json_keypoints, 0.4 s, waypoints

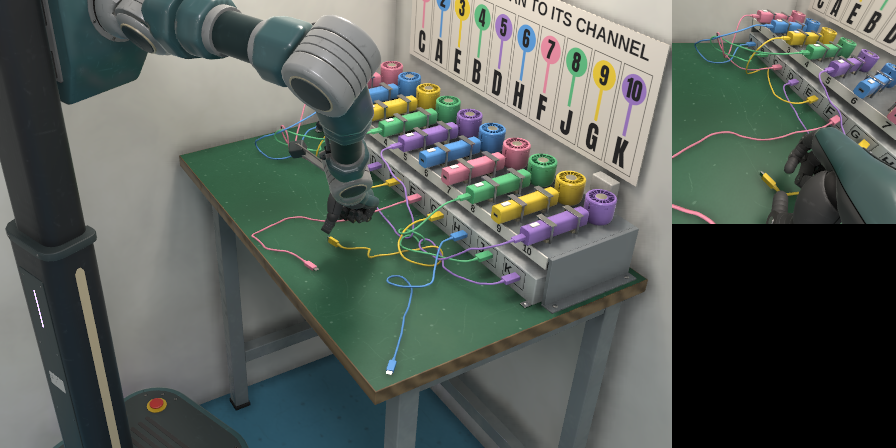R 295 -312 61, -9 30 -95, 98 20 -3, 11, tips 17 28 107, 18 66 107, 7 43 74, -10 41 66, -22 39 59. Base. Camera -665 -1125 892, 64 54 -55, 65 -76 0
{"arm": {"points": [306.0, -348.2, 175.2, 279.4, -315.2, 61.8, 309.9, -308.9, 60.8], "thumb": [17.3, 28.3, 106.6], "index": [17.6, 65.7, 107.4], "middle": [6.6, 43.1, 74.1], "ring": [-9.9, 40.6, 65.5], "little": [-21.5, 39.4, 59.2]}, "base": [0.0, 0.0, 0.000]}

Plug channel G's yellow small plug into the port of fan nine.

{"arm": {"points": [299.6, -338.8, 142.2, 286.8, -297.9, 29.1, 317.2, -303.8, 27.8], "thumb": [17.3, 28.4, 106.6], "index": [16.9, 66.3, 107.5], "middle": [6.6, 43.2, 74.3], "ring": [-9.9, 40.7, 65.7], "little": [-21.0, 39.6, 58.9]}, "base": [0.1, -0.1, 0.000]}
